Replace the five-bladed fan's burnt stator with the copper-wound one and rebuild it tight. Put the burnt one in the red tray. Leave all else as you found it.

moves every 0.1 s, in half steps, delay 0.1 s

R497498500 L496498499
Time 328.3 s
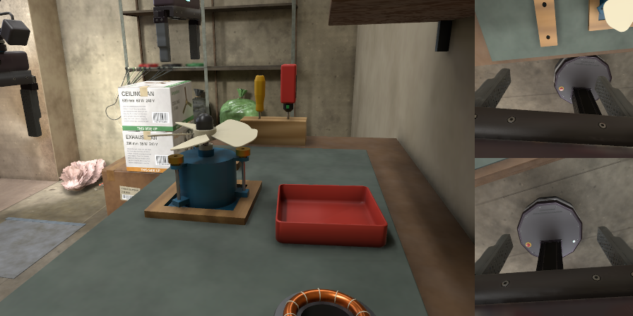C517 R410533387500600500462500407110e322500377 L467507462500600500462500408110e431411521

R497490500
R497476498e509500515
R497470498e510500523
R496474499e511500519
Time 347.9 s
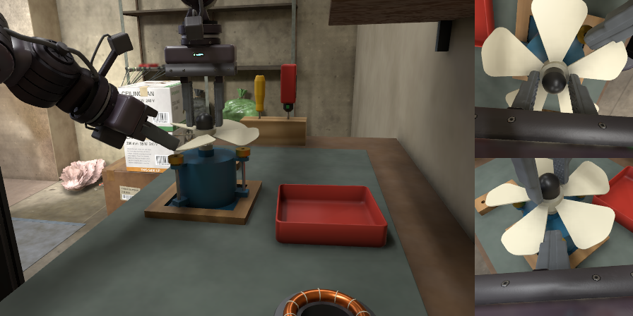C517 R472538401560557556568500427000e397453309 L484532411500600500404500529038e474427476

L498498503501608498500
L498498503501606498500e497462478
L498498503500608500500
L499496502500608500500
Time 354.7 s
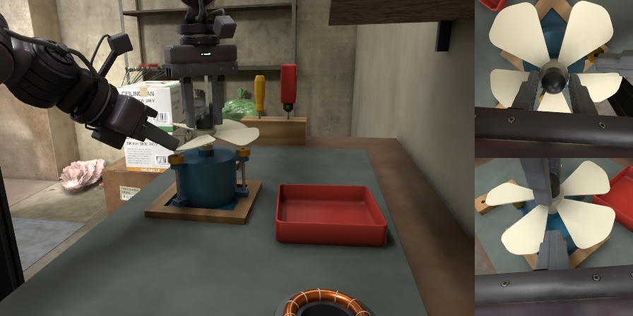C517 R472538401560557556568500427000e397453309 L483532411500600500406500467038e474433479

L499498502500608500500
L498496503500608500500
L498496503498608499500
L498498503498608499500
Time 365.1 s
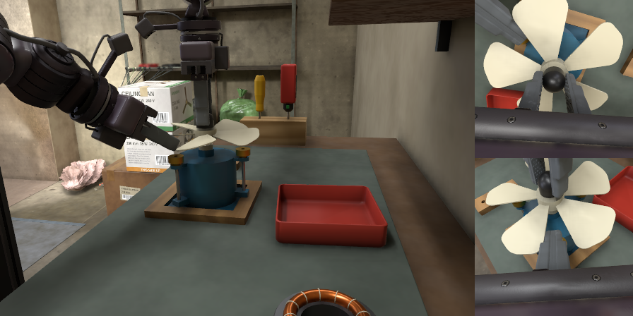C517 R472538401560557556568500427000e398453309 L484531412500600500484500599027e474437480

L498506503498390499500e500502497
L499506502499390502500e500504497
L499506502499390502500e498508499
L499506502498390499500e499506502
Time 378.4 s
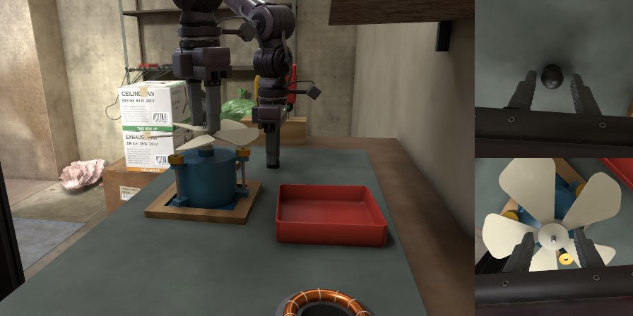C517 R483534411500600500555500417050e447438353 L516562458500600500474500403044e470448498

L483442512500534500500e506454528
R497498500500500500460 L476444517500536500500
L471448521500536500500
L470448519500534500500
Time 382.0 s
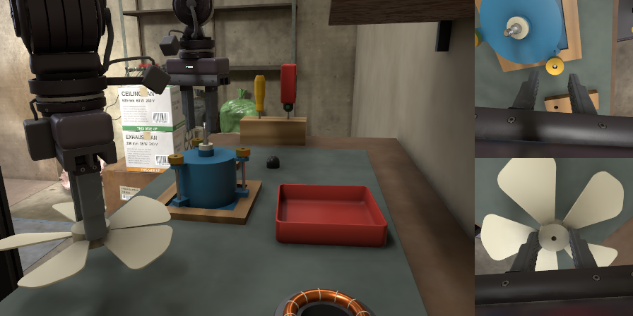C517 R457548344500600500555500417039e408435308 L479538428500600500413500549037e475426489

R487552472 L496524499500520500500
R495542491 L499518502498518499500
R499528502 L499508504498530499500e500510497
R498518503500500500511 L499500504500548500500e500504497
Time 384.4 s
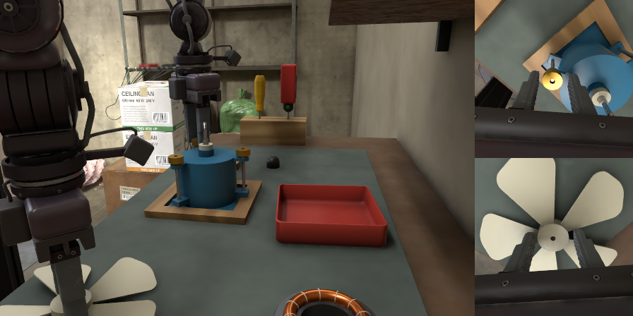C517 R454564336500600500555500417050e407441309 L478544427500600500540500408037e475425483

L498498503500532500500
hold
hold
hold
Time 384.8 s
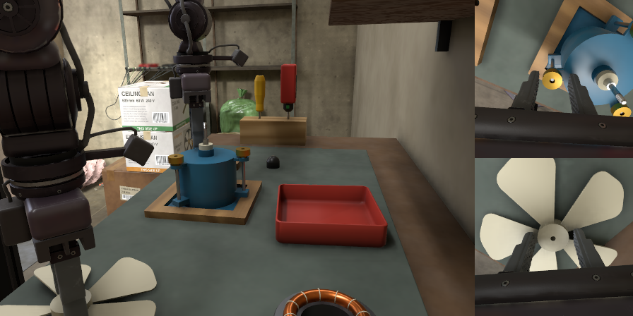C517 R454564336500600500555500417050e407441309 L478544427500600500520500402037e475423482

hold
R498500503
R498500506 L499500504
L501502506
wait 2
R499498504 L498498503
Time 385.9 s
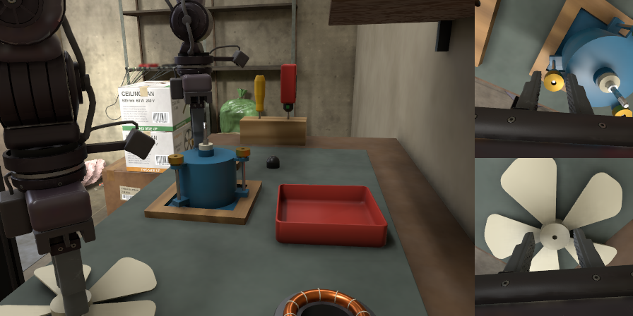C517 R454561337500600500553500415048e407441309 L478544427500600500521500402024e475424482

R501450524500530500500 L496498502500488500500
R507448531499534502500 L496498502500472500500
R507450533499534502500e515484504 L496498502500450500500
R507452533500534500500 L496498502499424502500
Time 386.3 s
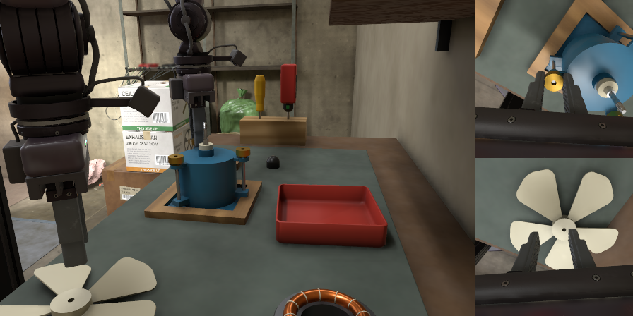C517 R455550342500600500532500405037e405437307 L478544427501600500536500407022e475424483

R507452533500534500500 L496496502499404502500
R506454535500536500500 L496496502498396499500
R506454538500534500500 L496496502498394499500
R506458535500532500500 L496496502497392500500
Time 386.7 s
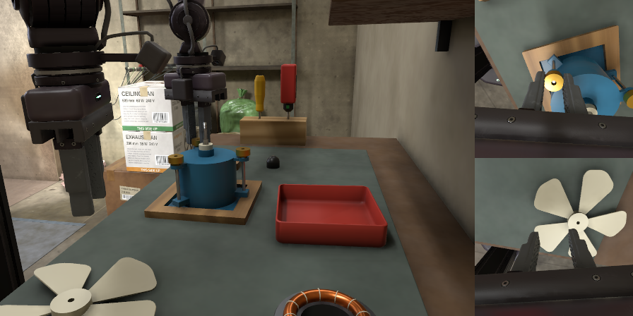C517 R457538350500600500503500400037e407434308 L478544427501600500593500464022e474432488

R505462529500528500500 L497498500497392500500
R503472522500520500500 L497498500500394500500
R500482516502514501500 L497496500500394500500
R501490508 L499496502498394499500
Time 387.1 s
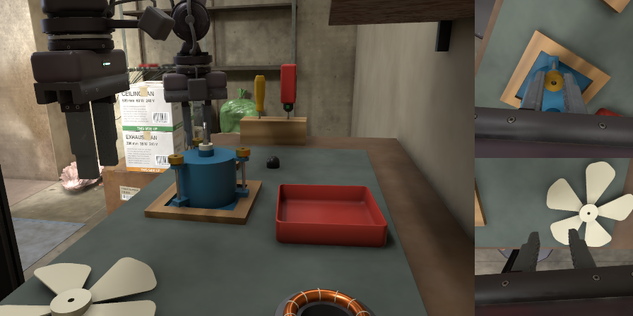C517 R459533355500600500487500401037e409434308 L478544427500600500594499535022e473438491

L499496502498394499500
L499496502498392499500
L499498502498392499500
L499498502498394499500
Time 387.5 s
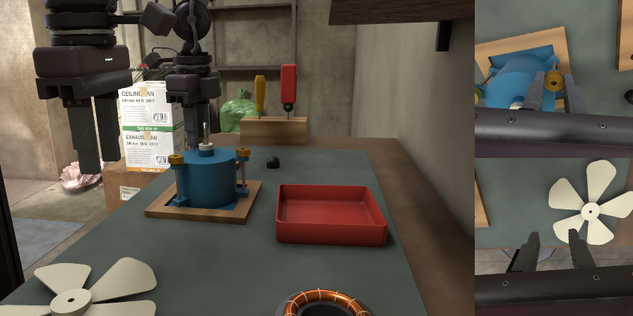C517 R459532355500600501485500401037e409433309 L478544427500600500538499593022e472445494

L499496502498394499500e492520507
L499496502498394499500e495514503
L498496503497394500500e499502502
L498496503498394499500e500500500
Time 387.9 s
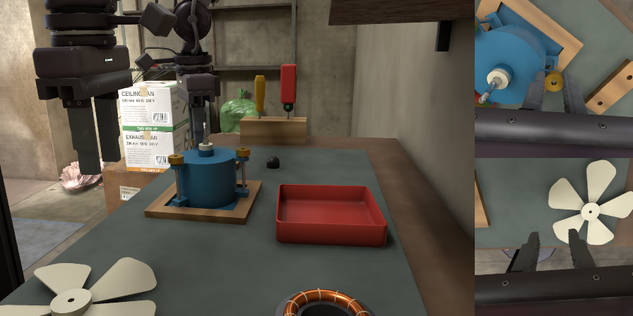C517 R459532355500600501485500401037e409433309 L478544427500600500458500591022e470450496

L498498503498394499500e501498498
L498498503498392499500e501498498
R498498503 L498498503500392500500e501498498
R498498503 L498498503500394500500e500502497
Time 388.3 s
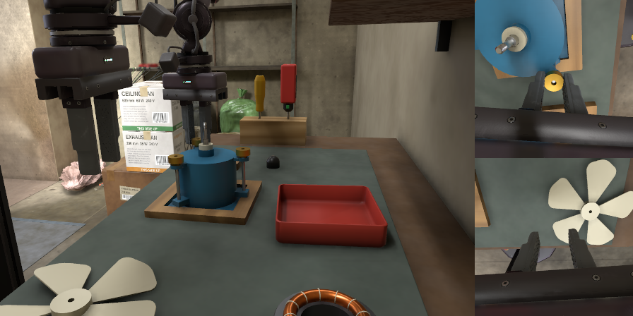C517 R459532355500600501485500401037e409433309 L478544427500600500402500521022e470449496

L498498503498394499500e500500500
L498498503498394499500e500500500
L498498503500392500500e501498498
L498498503500392500500e500502497
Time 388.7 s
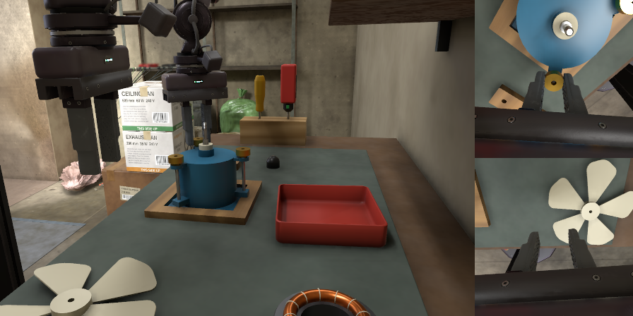C517 R459532355500600501485500401037e409433309 L478544427500600500418500443022e470449496

L498498503500398500500e501498498
L498498503500416500500
L498498503498438499511
L498498503498462499500
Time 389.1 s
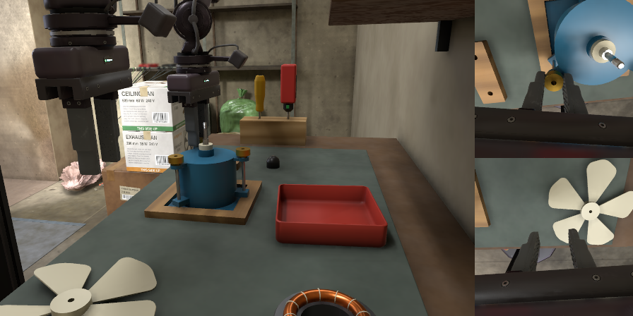C517 R459532355500600501485500401037e409434309 L478544427501600500469500405022e469451496

L498498503500484500500
hold
L496498502499498502500
hold
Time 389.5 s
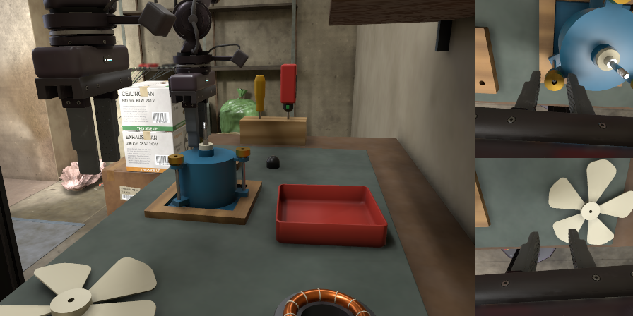C517 R459532355500600500485500401037e409434309 L478544427501600500476500403033e469451496

L499498502
hold
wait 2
L499498502501524498500e505488494
L499498502501550498500
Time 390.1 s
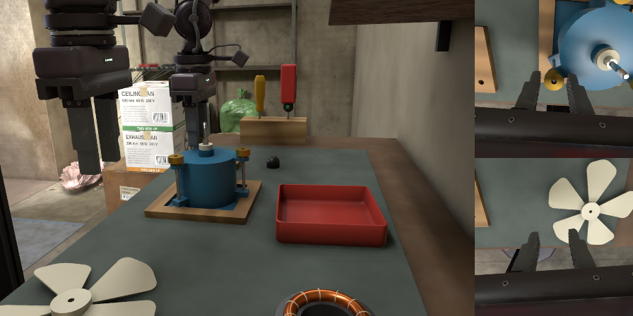C517 R459532355500600501485500401037e409433309 L478544427500600500474500403033e470450496

L498500503500574500500
L498500503500590500500
L498498503500598500500e510472490
L499498502500600500500
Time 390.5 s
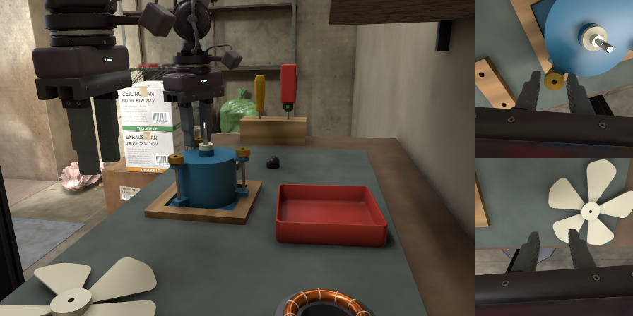C517 R459532355500600501485500401037e409433309 L478544427500600500424500435033e471446495

L499498502500600500500
L499498502500600500500
L499498502500600500500e508472486
L498498503500600500500
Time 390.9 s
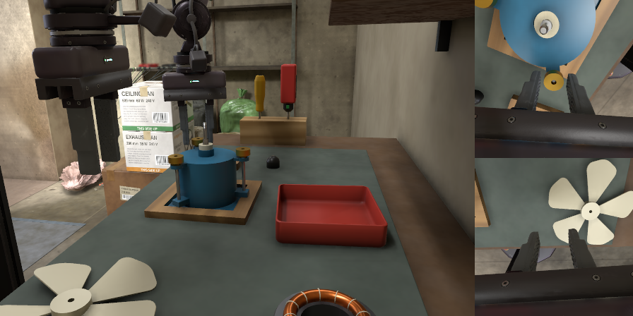C517 R459532355500600500485500401037e409434309 L478544427500600500400500507033e473440493

L498498503500598500500
L496498502500598500500e506470479
L498500503500600500500
L500498503500600497500
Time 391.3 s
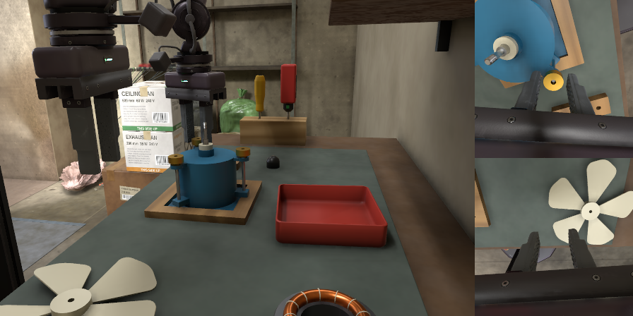C517 R459532355500600501485500401037e409433309 L478544427500600500433500574033e474434489

L499498502500598500500
L499498502500598500500
L499500502500600500500e501486486
L498498503500600500500
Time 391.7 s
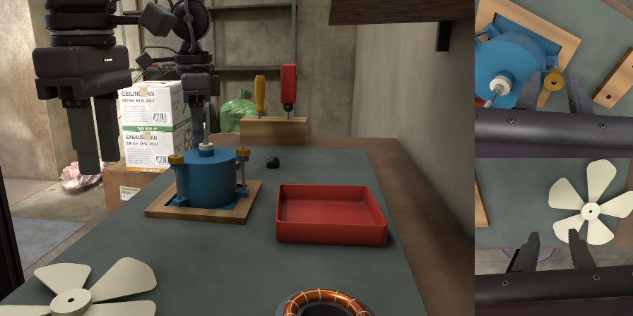C517 R459532355500600501485500401037e409433309 L478544427500600500503500600033e475429486

L498498503500600500500e501498493
L499498502498600499500e500506500
L498500503500598500500e500502497
L498498503500598500500e500502497
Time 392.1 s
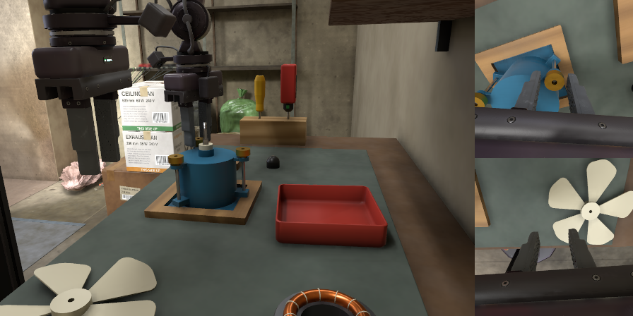C517 R459532355500600501485500401037e409433309 L478544427500600500572500570033e475428486

L499498502500600500500e500502497
L499500502500600500500e500500497
L498500503500600500500e500506500
L498498503500596500500e500504500
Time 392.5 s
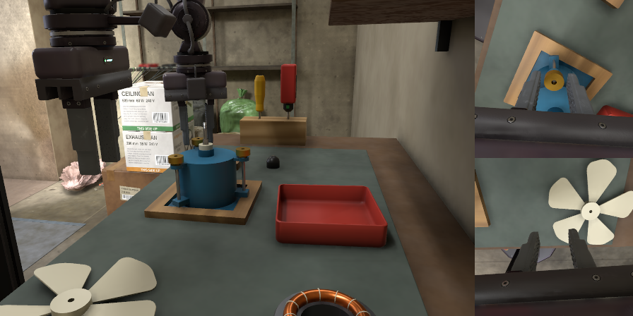C517 R459532355500600500485500401037e409433309 L478544427500600500599500510033e475428485

Re508496503 L498498503500580500500e499504502
L499498502498560499467
L499500502498536499500
hold
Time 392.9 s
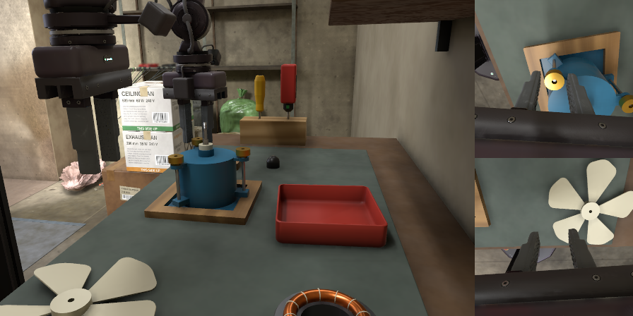C517 R459532355500600501485500401037e410433309 L478544427501600500586499448033e475428486

L498498503500482500500
L498498503500454500500
L498498503500424500500
L498498503500402500500
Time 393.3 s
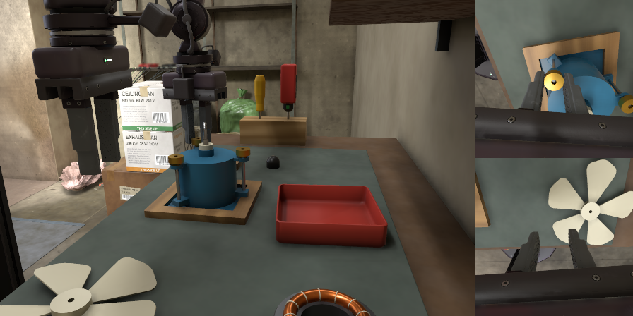C517 R459532355500600501485501401037e410433309 L478544427501600500592499461024e475429487

L498498503500394500500
L498498503499392502500
L498498503499390502500
L498498503499390502500
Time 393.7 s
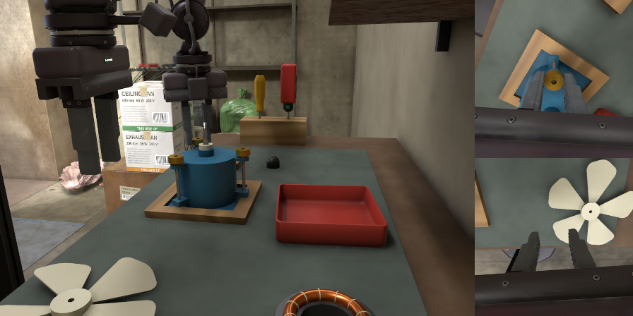C517 R459532355500600501485500401037e409433309 L478544427501600500588499547024e473438492

L498498503500392500500
L498498503500392500500
L498498503498392499500
L496498502498392499500
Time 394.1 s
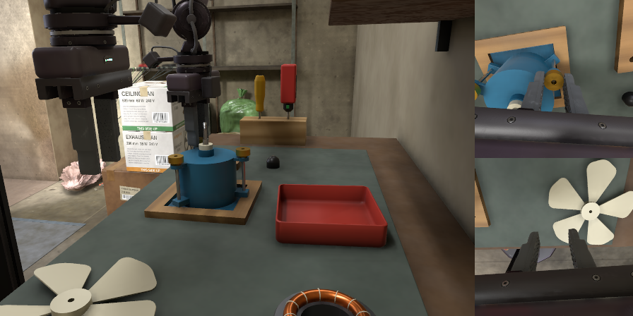C517 R459532355500600501485500401037e409433309 L478544427500600500524500597024e471445495

L496498502497390500500
L496498502497390500500e493518505
L496498502499392502500e500502497
L496498502499392502500
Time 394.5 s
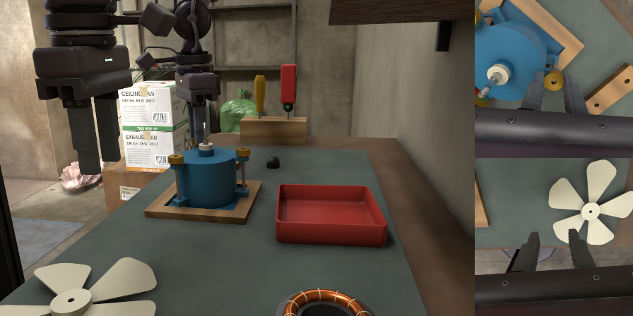C517 R459532355500600501485500401037e409433309 L478544427501600500452500588024e470449496

L496498502498392499500e501498498
L496498502498392499500
L496498502497392500500e501498498
L497498500497392500500
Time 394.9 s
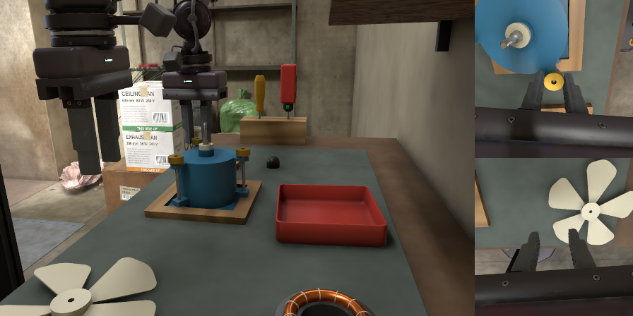C517 R459532355500600501485500401037e410433309 L478544427501600500403501524024e470450496

L499498502500392500500e502496494
L499498502500390500500
L499498502500392500500e501496498
L499498502498396499500e501496498
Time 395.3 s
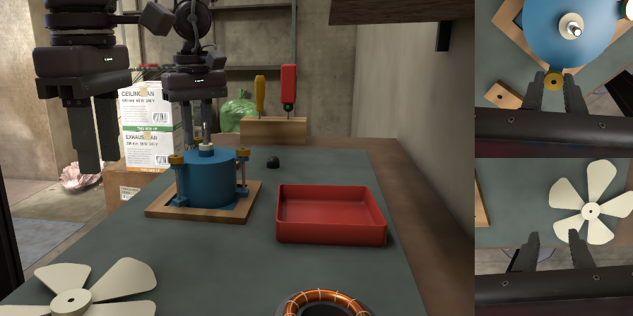C517 R459532355500600500485500401037e410433309 L478544427500600500423500436024e470449496

L499498502498414499500
L499498502498436499510
L499498502500462500500
L499498502500484500500
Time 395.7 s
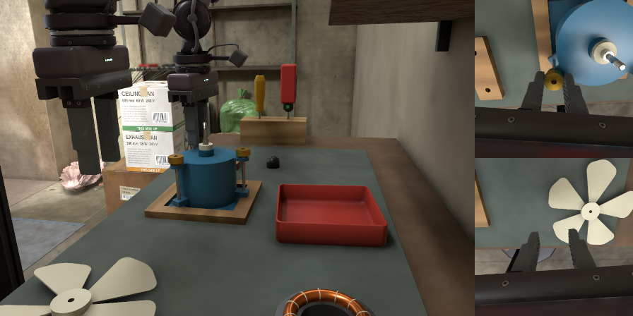C517 R459532355500600500485500401037e410433309 L478544427501600500472500404024e469452496

hold
hold
hold
hold
L498498503500522500500
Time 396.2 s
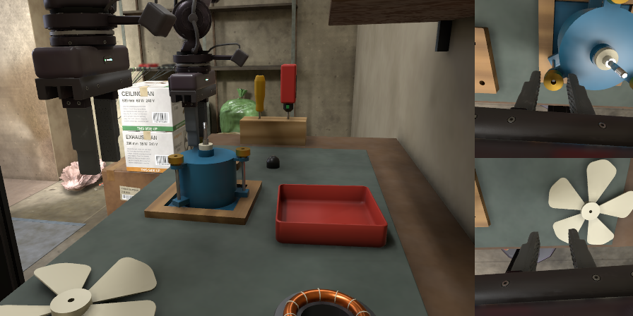C517 R459532355500600501485500401037e410433309 L478544427501600500475500403034e469452496

L498498503500550500500
L499498502500576500500e509478495
L498500503500598500500
L499498502500606500500
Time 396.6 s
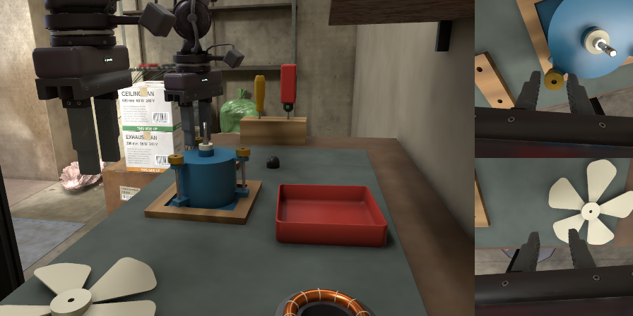C517 R459532355500600500485500401037e410433309 L478544427501600500428501431034e471448496

L497498500500608500500e510472487
L496498502500610500500
L499498502500608500500
L499500502500608500500e508472483
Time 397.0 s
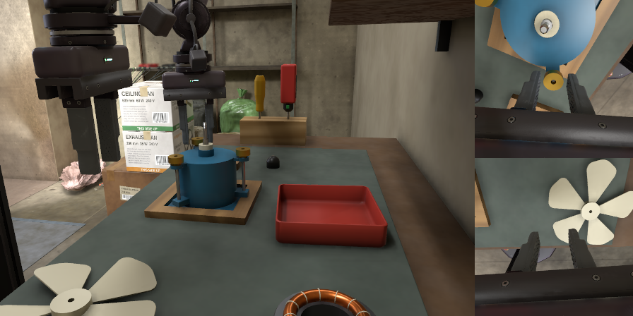C517 R459532355500600500485500401037e410433309 L478544427500600500400500507034e472442494

L498498503500610500500
L498498503500608500500
L499498502500608500500e506470482
L499498502501608498500
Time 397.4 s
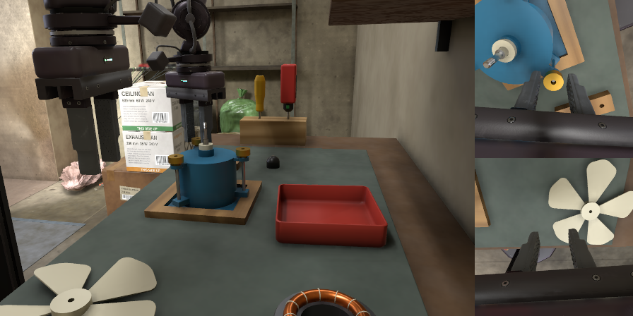C517 R459532355500600500485500401037e410433309 L478544427500600500438500579034e474435490

L498498503501608498500
L498500503500608500500e504466475
L499498502500608500500e502476481
L499498502500610500500e500486490
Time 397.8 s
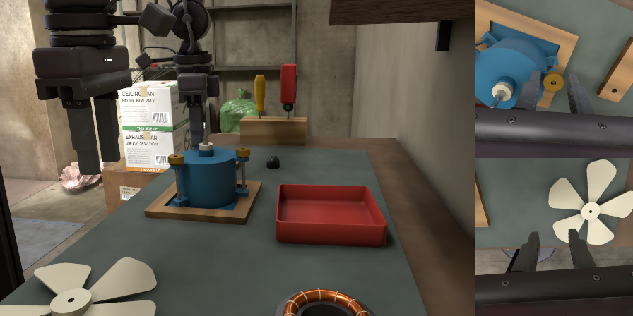C517 R459532355500600501485500401037e410433309 L478544427501600500517500599034e475429486

L498500503500608500500e500496497
L498500503500608500500e499504504
L499498502500608500500e500504500
L499498502500610500500e500502497
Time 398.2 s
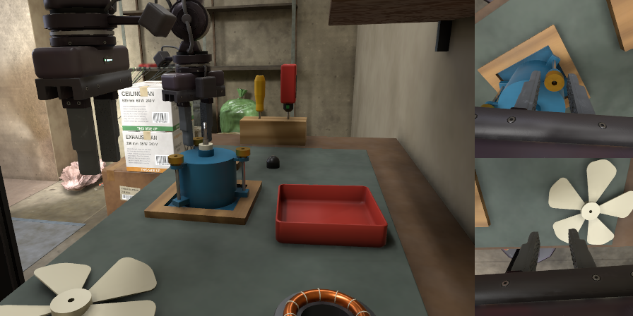C517 R459532355500600500485500401037e410433309 L478544427500600500584500554034e475428486

L498498503500610500500e500506500
L499498504500608500500e500496497
L498500503500604500500e500500497
L500498500500586500500
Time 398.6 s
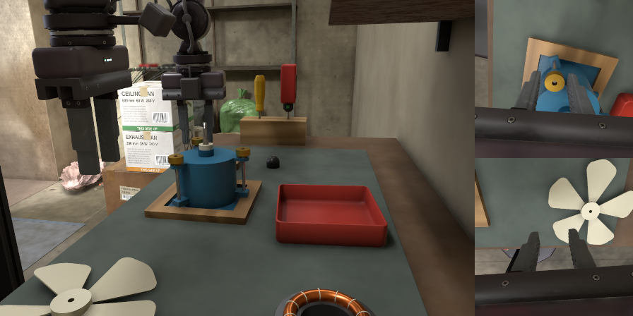C517 R459532355500600501485501401037e410433309 L478544427500600500597500474034e475428486

L498500503500562500466e500502497
L499498502498536499500
L498500503500512500500
L498498503500482500500
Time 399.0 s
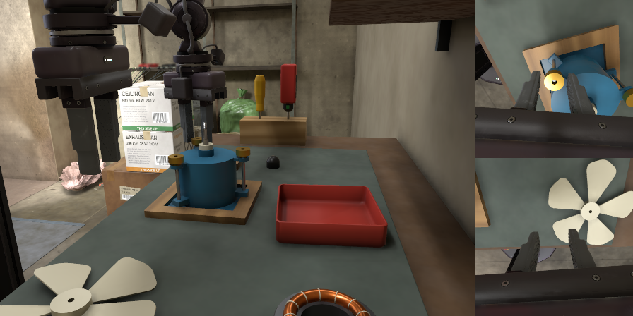C517 R459532355500600500485500401037e410433309 L478544427500600500584500446034e475427486

L499498502500454500500
L499498502500424500500
L498498503500402500500
L498498503500394500500
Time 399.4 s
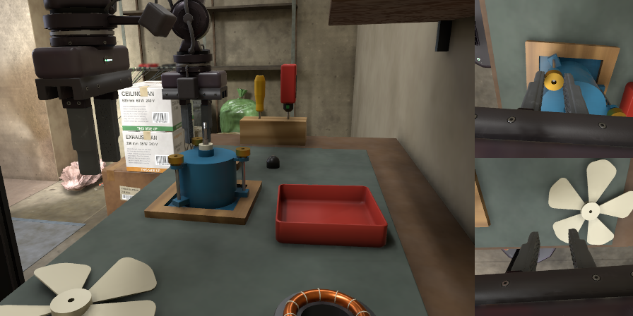C517 R459532355500600501485500401037e410433309 L478544427500600500600500497023e474432489

L498498503498390499500
L498498503498392499500
L498498503500392500500
L498498503500390500500
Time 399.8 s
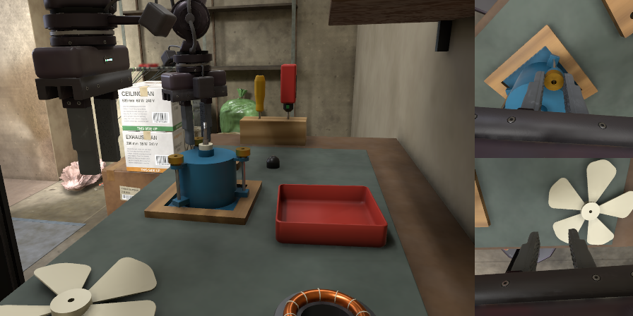C517 R459532355500600501485500401037e410433309 L478544427501600500569499572023e473440493

L498498503498390499500
L498498503498392499500
L498498503497392500500e493524505
L498498503497392500500
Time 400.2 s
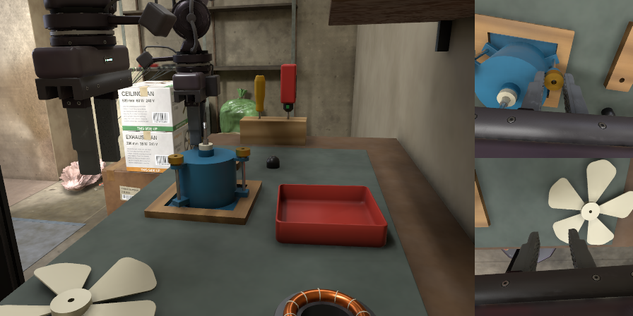C517 R459532355500600501485500401037e410433309 L478544427501600500493500600023e471446495

L496498502499392502500
L498498503499390502500e497508500
L498498503498390499500
L498498503500392500500e501498496
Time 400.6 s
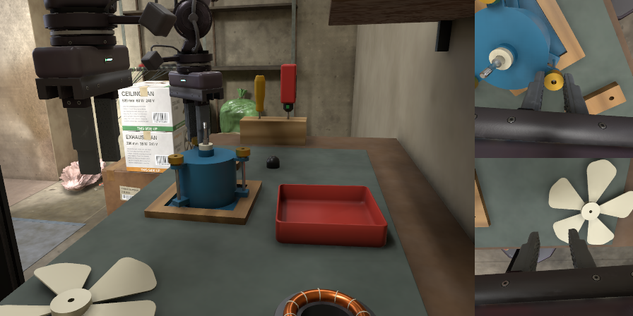C517 R459532355500600501485500401037e410433309 L478544427500600500428500569023e470449496

L498498503500392500500e501498498
L498498503498392499500e502496497
L498498503498390499500e500502497
L498498503500390500500e501498496
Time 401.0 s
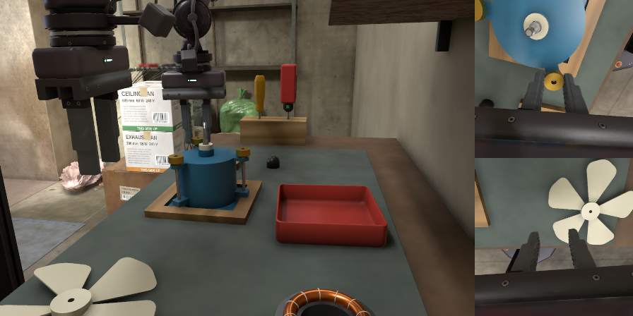C517 R459532355500600501485500401037e410433309 L478543427501600500400501493023e470449496

L498498503500392500500e500502497
L498498503500392500500e502498494
L498498503500396500500
L498498503498414499500e497508500
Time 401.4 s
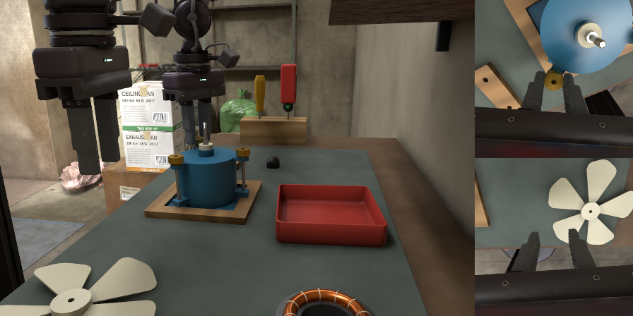C517 R459532355500600501485500401037e410433309 L478543427500600500438501422023e470449496

L498498503498436499510
L498498503500464500500
L498498503499484502500
hold
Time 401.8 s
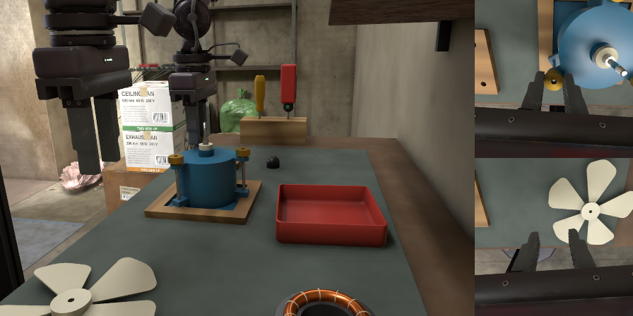C517 R459532355500600501485500401037e410433309 L478543427500600500475500403023e469451497

L498498503500498500500
hold
hold
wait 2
L499500502500524500500
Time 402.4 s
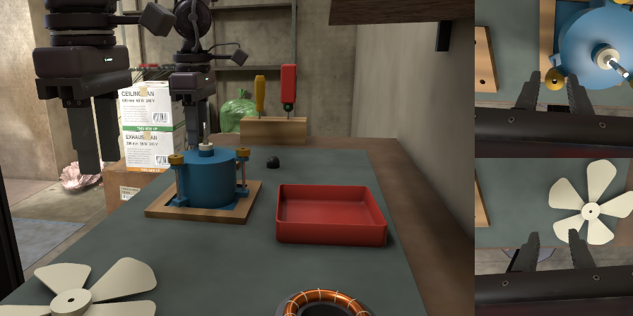C517 R459532355500600501485500401037e410433309 L478543427500600500476500403033e469451497

L499500502500550500500
L499498502500576500500
L499498502500598500500
L499498502500608500500e511470489
